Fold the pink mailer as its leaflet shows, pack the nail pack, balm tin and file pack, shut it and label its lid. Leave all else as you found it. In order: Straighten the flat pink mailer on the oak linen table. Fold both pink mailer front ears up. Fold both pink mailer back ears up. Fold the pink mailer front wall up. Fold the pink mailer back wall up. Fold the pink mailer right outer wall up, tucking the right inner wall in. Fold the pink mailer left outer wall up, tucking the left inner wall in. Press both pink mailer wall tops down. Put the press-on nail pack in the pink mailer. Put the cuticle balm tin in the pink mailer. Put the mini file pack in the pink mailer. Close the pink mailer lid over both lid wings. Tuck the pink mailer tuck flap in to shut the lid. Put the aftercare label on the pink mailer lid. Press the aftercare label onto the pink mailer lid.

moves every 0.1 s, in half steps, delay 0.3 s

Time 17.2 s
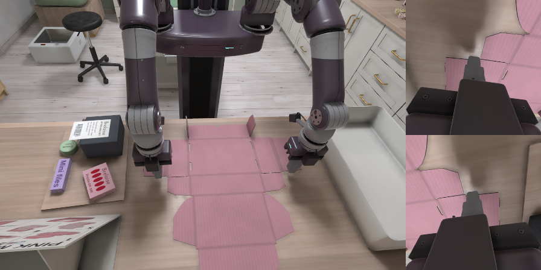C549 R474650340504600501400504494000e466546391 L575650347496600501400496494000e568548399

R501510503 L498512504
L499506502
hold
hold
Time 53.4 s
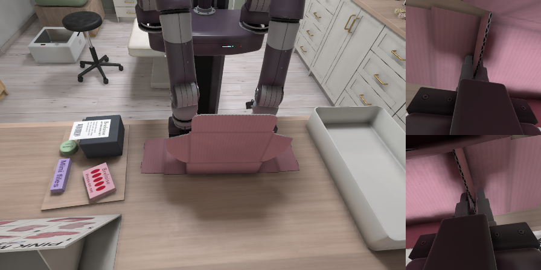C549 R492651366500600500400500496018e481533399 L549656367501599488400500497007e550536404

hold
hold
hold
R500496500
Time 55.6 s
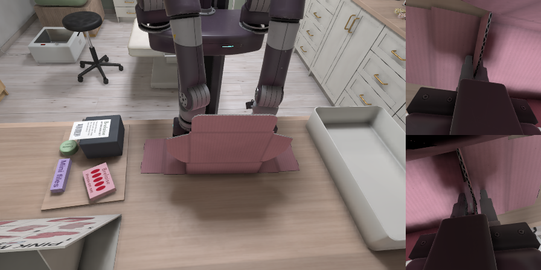C549 R492653366488599499401488496026e486536400 L549656367501599488400500496007e550536404

R469438506502500505500
R438468500508500510474
R415488498510502511500
R402500497509502513500
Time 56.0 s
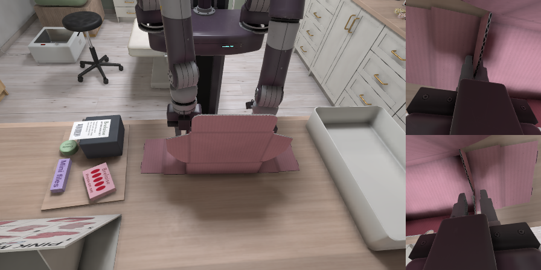C549 R491638366501599487400500497026e480522407 L549656367501599488400500496007e551536404

R399514495509500515500
R403530495507500514500
R413550498509502515500
R427566497508502512500
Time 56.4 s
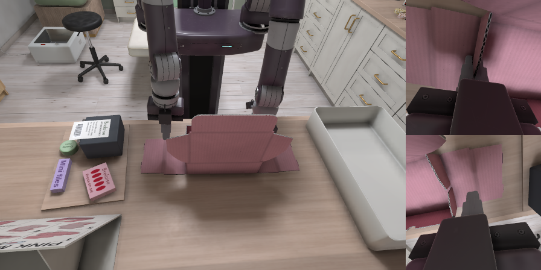C549 R475634366493600493400493497000e472519407 L549656367501599488400500497007e550536404

R448568498505500509500
R470562499
R487546500
R497530501
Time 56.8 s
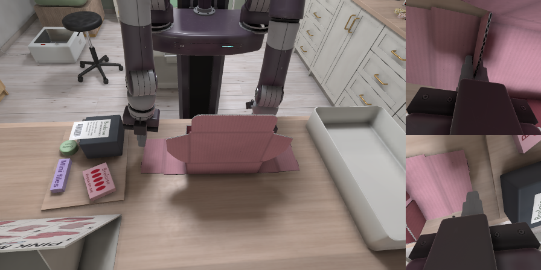C549 R455646365484599499401484497000e462530399 L549656367501599488400500497007e551536404

R500520500
R500516500
hold
hold
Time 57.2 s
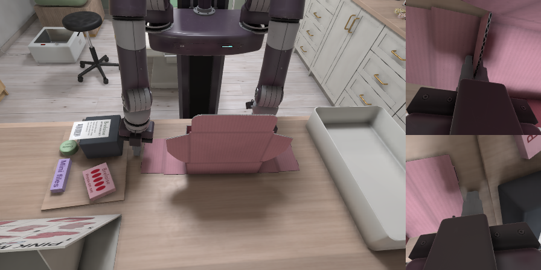C549 R452655365483599500401483497000e461536396 L549656367501599488400500497007e551536404

R507506503502500492500
R514506504500500485500
R516506503499500482500
R514506502501502483500
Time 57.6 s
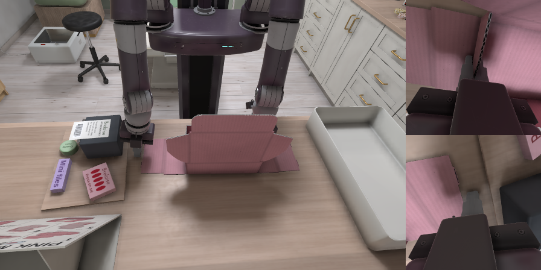C549 R452656365483599499402483497000e461537396 L549656367501599488400500497007e550536404

R513506501500502485500
R510504502501500489500
R508498502500500491500
R505490502500500491500
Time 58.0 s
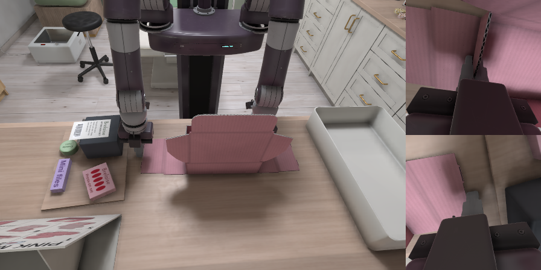C549 R454657365495600500400495497000e458536395 L549656367501599488400500497007e551536404

R505480502501500489500
R507474503501500487500
R510468502502500486500
R513462501502500481500
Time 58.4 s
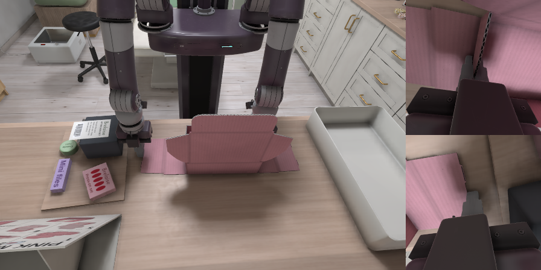C549 R455656365502600500400502497000e456536396 L549656367501599488400500497007e551536404

R514460502502500477500
R519460502502500477500
R523460502501500474500
R525462503501500474500
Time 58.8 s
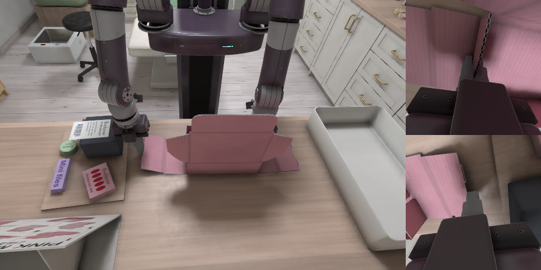C549 R457649365514599500401514497000e452531398 L549656367501599488400500497007e551536404

R517476501501500483500
R508492502
hold
hold
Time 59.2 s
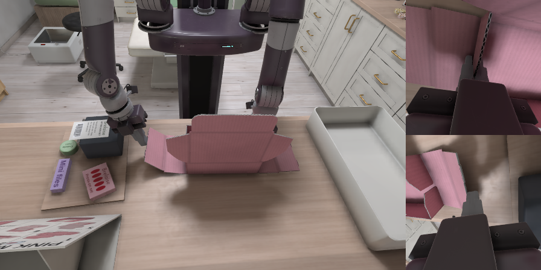C549 R461641365532595501405532497000e449527401 L549656367501599488400500497007e551536404

R517514501496502485500
R531530503494504471500
R533540504491504472500e479544479 Le499510497
R533542504492504479500
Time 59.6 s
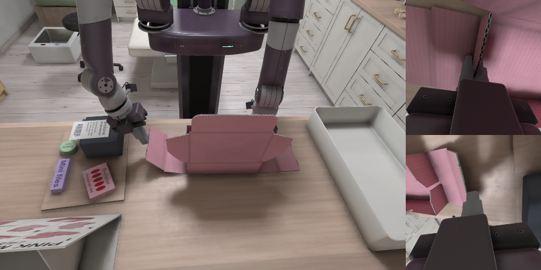C549 R462640365535594501406535497000e448527401 L549656367501599488400500497007e551536404

R529520500495504487500
R523486502498502495520
R523472504499500502500
R522472504501500503540
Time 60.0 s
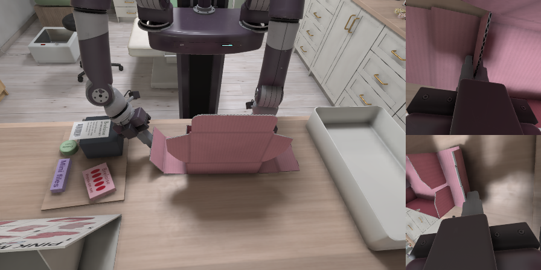C549 R468647366551586494414551497000e444535398 L549656367501599488400500497007e551536404

R523476502503498503527
R526480501503498503500
R537484501500500500500
R547488502496502494500
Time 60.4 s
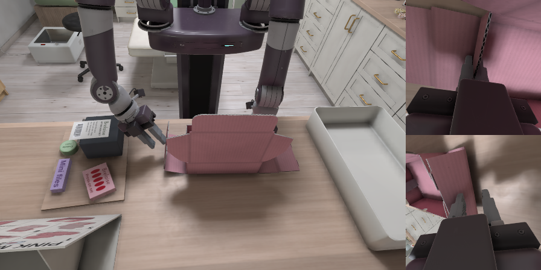C549 R472642366552585493415552497044e447531400 L549656367500599488400500497007e551536404

R552494502494504489500
R551500504495504487496
R547506504495504487500
R540506505493504486496
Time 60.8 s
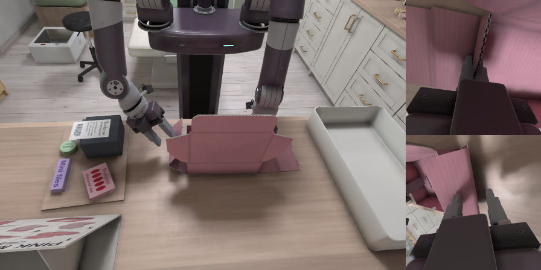C549 R480639366552585493415552497046e452528401 L549656367501599488400500497007e551536404

R531502503495504487500
R523498504497502492507
R519500502502498505500
R516504503508494517505
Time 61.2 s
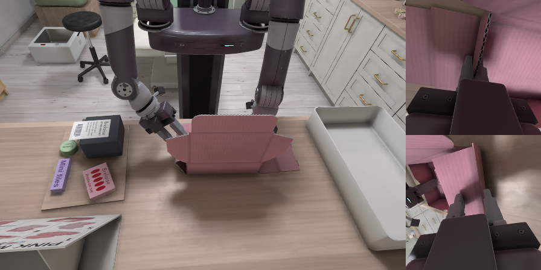C549 R490639366560579487421561498038e456530401 L549656367501599488400500497007e551536404

R513508501509492519500
R507508499509494519500
R503508497508494521500
R505510498508494521500
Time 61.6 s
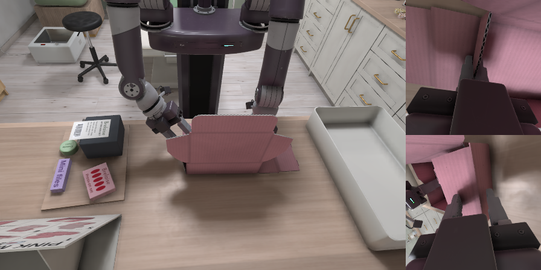C549 R494639366559580489419559498047e459529401 L549656367501599488400500497007e551536404

R506514501507496527500
R504518500507498534500
R504524500503498537500
R504528500499500537494
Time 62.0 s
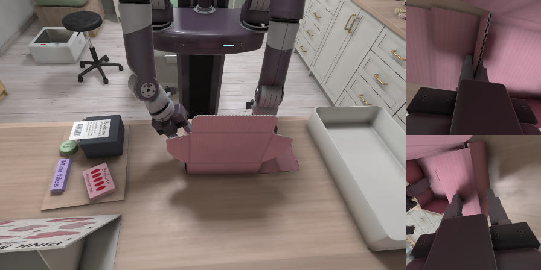C549 R495641366547588498412547497047e465528399 L549656367501599488400500497007e550536404

R503530499496500538500
R500530500497500536494
R497528501498500528500
R494524499498502519500
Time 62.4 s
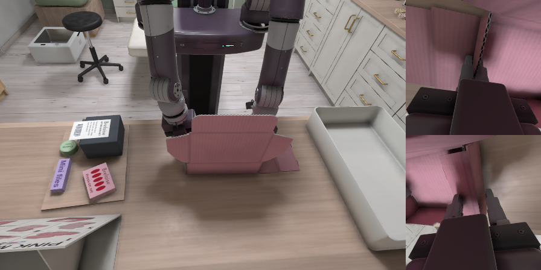C549 R496646367522597502403522497041e475529399 L549656367501599488400500497007e550536404

R491514500
R489504499498500504490
R488498501
R487496500499500502490
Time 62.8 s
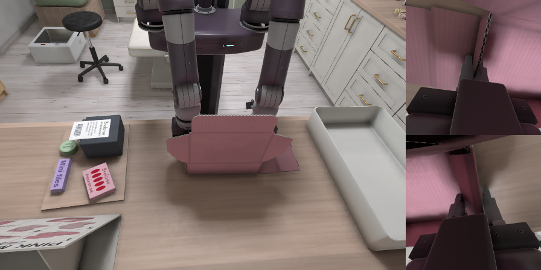C549 R495652366501600500400501497036e483534398 L549656367500599488400500496007e550536404

R484494501
R487494500501500503490
R488494501501500503490
R491496500500500504490
